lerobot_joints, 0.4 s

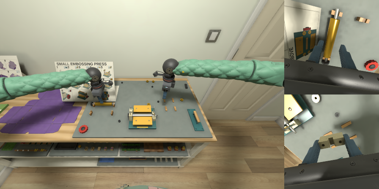R joints 87 47 -97 117 -97 82 -2, 676 -156 142, 0 0 -100, 96 -29 0, 58. L joints 78 59 -93 116 78 -81 -32, 674 284 89, 0 0 -100, -100 1 0, 41. Torso joints 704. Base. Camera 145 1 666, 71 0 -71, 0 -100 0
{"right_j1.pos": 86.6, "right_j2.pos": 46.7, "right_j3.pos": -97.1, "right_j4.pos": 116.9, "right_j5.pos": -97.2, "right_j6.pos": 82.4, "right_j7.pos": -2.4, "right_grip.pos": 52, "left_j1.pos": 78.1, "left_j2.pos": 58.6, "left_j3.pos": -92.7, "left_j4.pos": 116.1, "left_j5.pos": 78.3, "left_j6.pos": -80.9, "left_j7.pos": -32.1, "left_grip.pos": 37, "t1.pos": 704.1, "forward.pos": 0.0, "left.pos": 0.0, "turn_left.pos": 0.0}

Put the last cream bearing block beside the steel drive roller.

{"right_j1.pos": 88.6, "right_j2.pos": 42.9, "right_j3.pos": -97.2, "right_j4.pos": 126.9, "right_j5.pos": -96.2, "right_j6.pos": 84.1, "right_j7.pos": -1.8, "right_grip.pos": 39, "left_j1.pos": 78.0, "left_j2.pos": 58.6, "left_j3.pos": -94.2, "left_j4.pos": 115.1, "left_j5.pos": 77.4, "left_j6.pos": -79.3, "left_j7.pos": -32.8, "left_grip.pos": 37, "t1.pos": 703.2, "forward.pos": 0.0, "left.pos": 0.1, "turn_left.pos": 0.0}
